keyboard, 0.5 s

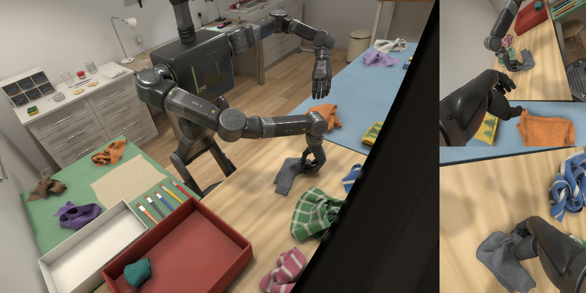R 223 794 761, -57 82 11, 80 58 -17, 4, tips 16 42 122, 21 60 125, 4 61 124, -12 58 122, -28 59 109. L 330 616 1014, -3 100 -8, 32 8 94, 44, tips 15 -17 124, 21 -76 126, 4 -77 125, -13 -77 122, -28 -79 109. Base. Camera 1619, -11 64 76, 99 17 0

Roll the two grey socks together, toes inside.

R> a9 r26 w4 k1 q4 l8 x4 little 0 -1 0
